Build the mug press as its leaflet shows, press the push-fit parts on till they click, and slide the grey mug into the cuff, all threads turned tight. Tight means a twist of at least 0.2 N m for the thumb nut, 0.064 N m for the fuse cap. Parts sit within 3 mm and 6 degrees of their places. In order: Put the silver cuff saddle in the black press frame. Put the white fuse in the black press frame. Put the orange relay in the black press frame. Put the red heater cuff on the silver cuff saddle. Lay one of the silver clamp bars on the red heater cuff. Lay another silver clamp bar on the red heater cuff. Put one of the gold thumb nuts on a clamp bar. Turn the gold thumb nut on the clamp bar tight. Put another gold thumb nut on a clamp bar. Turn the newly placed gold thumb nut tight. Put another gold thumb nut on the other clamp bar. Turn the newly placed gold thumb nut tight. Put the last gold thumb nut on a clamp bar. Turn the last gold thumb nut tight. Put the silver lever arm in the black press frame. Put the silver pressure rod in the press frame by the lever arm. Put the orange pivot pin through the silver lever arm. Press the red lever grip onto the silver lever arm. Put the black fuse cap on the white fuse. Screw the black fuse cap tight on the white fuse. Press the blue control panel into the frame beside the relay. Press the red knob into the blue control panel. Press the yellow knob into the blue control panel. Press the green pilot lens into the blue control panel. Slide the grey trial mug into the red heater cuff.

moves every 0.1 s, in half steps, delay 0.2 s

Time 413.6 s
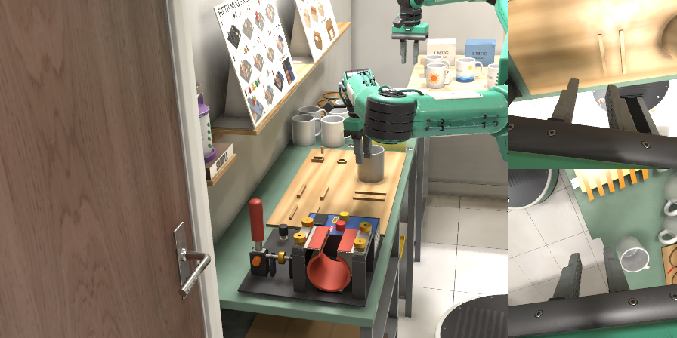C523 R622645791501600500412500547028e707593828 L565677671506600494565501576034e565616578

L521498618493540495500e473496640
L519498619493542495500e483498645
L518500617493540495500e493504642
L518500617494540497500e503506641
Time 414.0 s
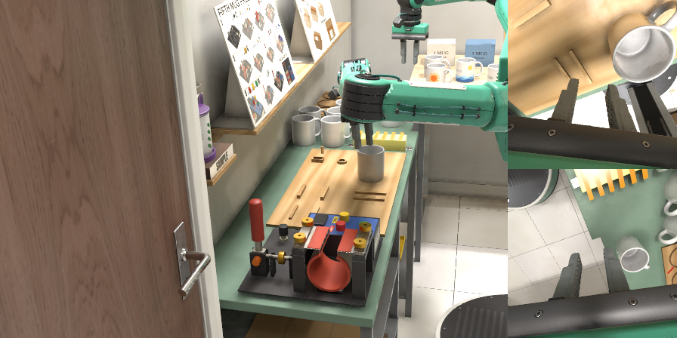C523 R622645791501600500412500547028e707593828 L569677696508599487584500554034e556614607

L518506611494540499500e513510635
L516514599494536499500e521510624
L511534571494530499500
L505552544496522499500
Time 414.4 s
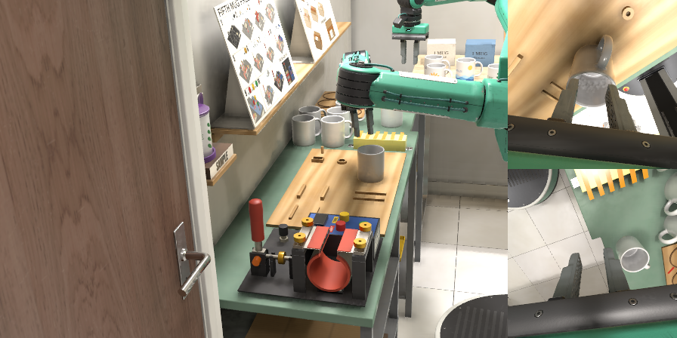C523 R622645791501600500412500547028e707593828 L572678720506597479596500528034e557615637

L502554516498514500500
L500542502
L500522498502502502500
hold
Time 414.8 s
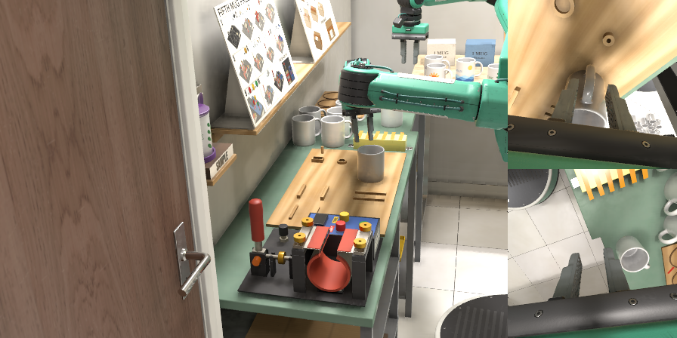C523 R622645791501600500412500547028e707593827 L573688729504597474599500514034e560620651

hold
L501498496
L501500496
L501504496
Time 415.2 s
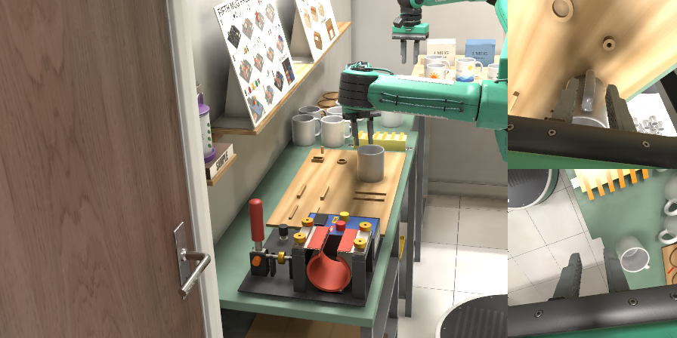C523 R622645791501600500412500547028e707593827 L573690729503597475599500514034e560622651

L501508494500502500500
L501516492
L501524490
L503530488
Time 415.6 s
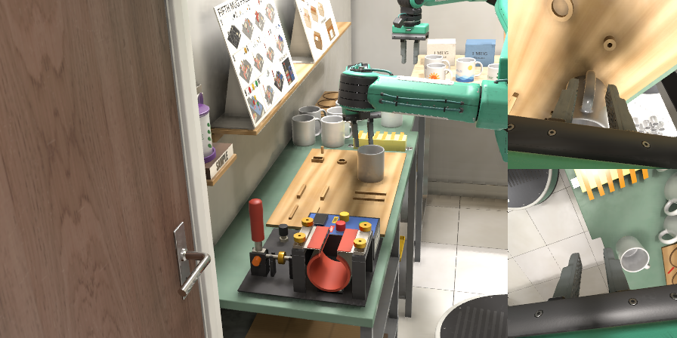C523 R622645791501600500412500547028e707594827 L573691728503597475599500513034e560622651

L503532488
L503532488
L501530490e500510502
L501522492e500506504
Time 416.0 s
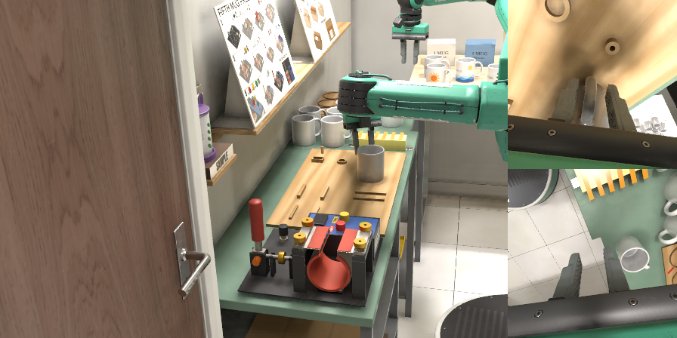C523 R622645791501600500412500547028e707594828 L573698726503597475599500513034e559626650

L501512494e500506504
Le500506502
hold
hold
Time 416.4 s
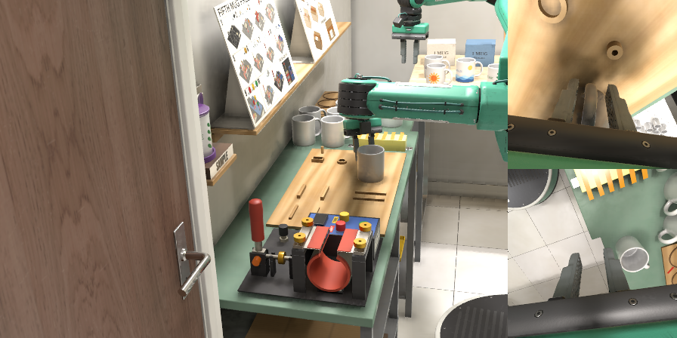C523 R622645791501600500412500547028e707593828 L574702725503597475599500513034e559627649

hold
L502498498500500500466
hold
hold
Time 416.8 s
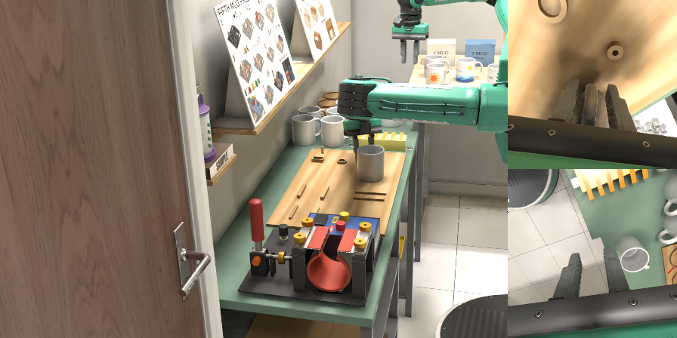C523 R622645791501600500412500547028e707594827 L573702725503597475599500513034e559627649

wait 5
L500500496
L499500494
hold
hold
hold
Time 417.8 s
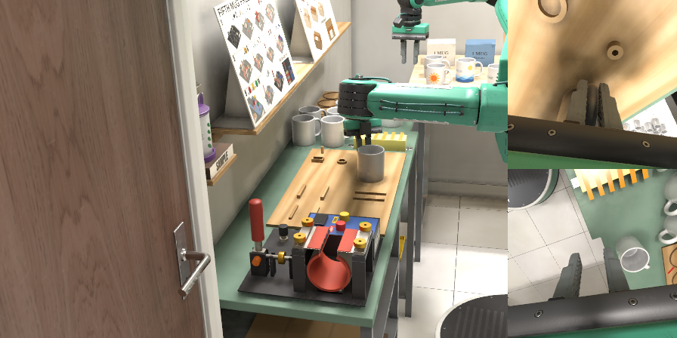C523 R622645791501600500412500547028e707594827 L573702725503597475599500513014e559627649

L501490496
L502478498
L500458498
L502446498
L502448498
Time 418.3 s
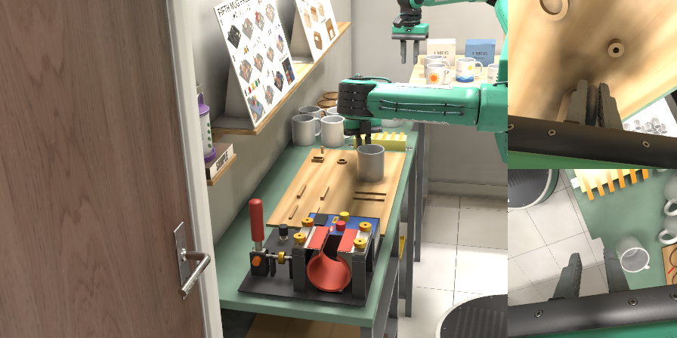C523 R622645791501600500412500547028e707594827 L573701725503597475599500513014e559627648

L502464498
L500480498
hold
L502496498
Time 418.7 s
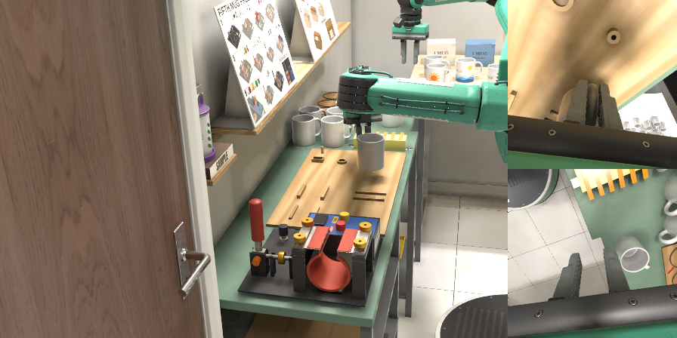C523 R622645791501600500412500547028e707594827 L573692725503597475599500513014e559622647

L502498498498500500500
L501496496
L496490486504504500500
L489480473514508500500
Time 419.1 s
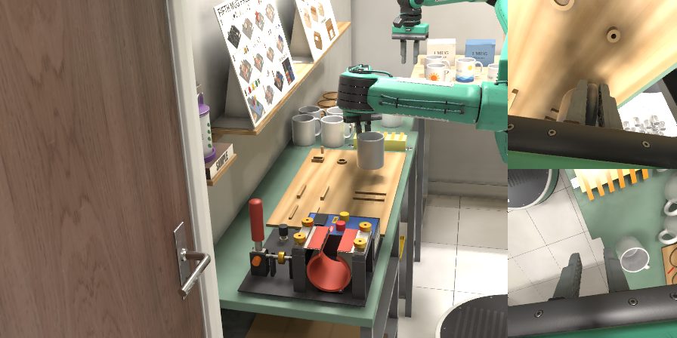C523 R622645791501600500412500547028e707594827 L573691725503597475599500513014e559622647

L476468451526514501500e482482403
L466456434538518501500
L460446420546522500500
L460442416550524498500
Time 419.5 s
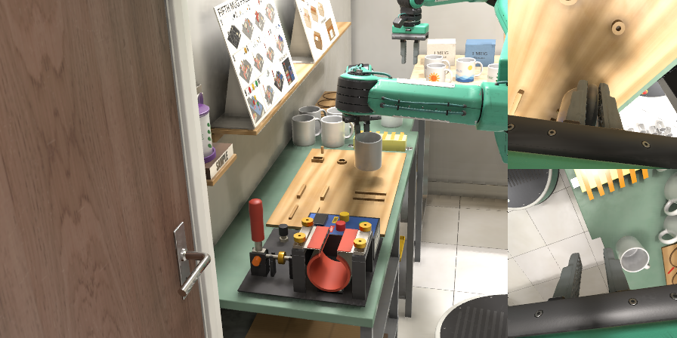C523 R622645791501600500412500547028e707594827 L571688720501599485600500507014e556620637

L461440414550526496500
L464442416550524494500e537530324
L464442418547524492500e549534339
L464440418547524490500e557538358
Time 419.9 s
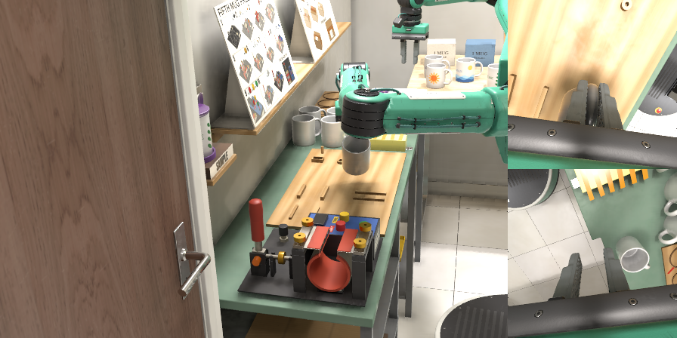C523 R622645791501600500412500547028e707594827 L562677704503598521599500490014e557623599

L465440416547524488500e563540373
L465440416549524486500e563536393
L467436415548526484500e558532416
L467436413546526482500e549528438
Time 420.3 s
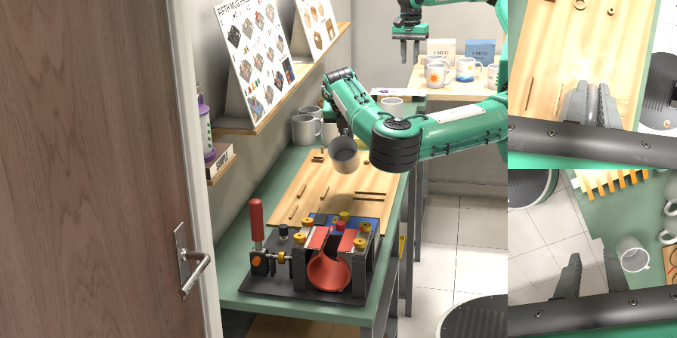C523 R622645791501600500412500547028e707594827 L555665687516584552596499472014e568630568

L467434411546526478500e539524455
L467434411545526476500e527518471
L469436413543524477500e516518484
L472440419539522477500e505516495
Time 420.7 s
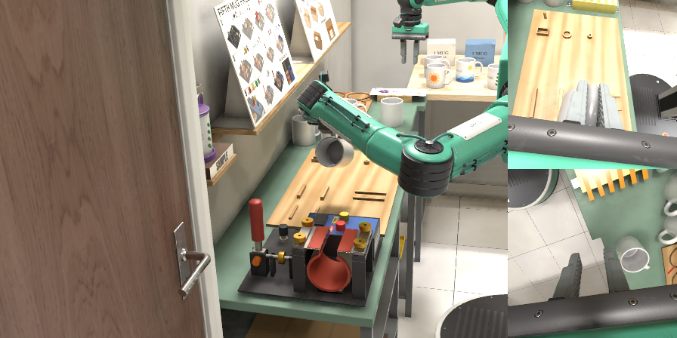C523 R622645791501600500412500547028e707594827 L547652669537559572589499455014e579636553

L481452440530518480500e497508504
L489470463519512488500
L498484484509508495500
hold
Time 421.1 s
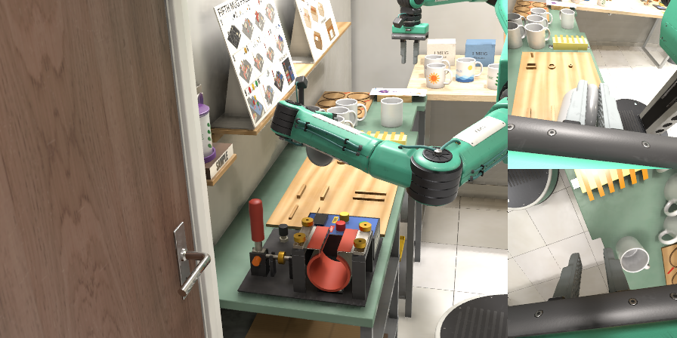C523 R622645790501600500412500547028e707594827 L541641652555530578582500443014e582639551

hold
hold
hold
hold
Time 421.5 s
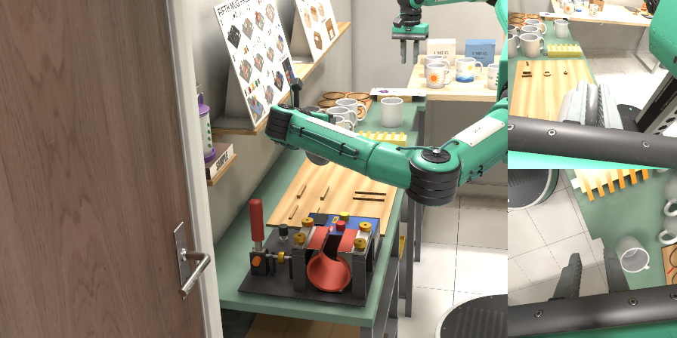C523 R622645790501600500412500547028e707594827 L540639650558526577580500440014e581639551

hold
L504498503
L504498503502500500500
hold
L502496500
hold
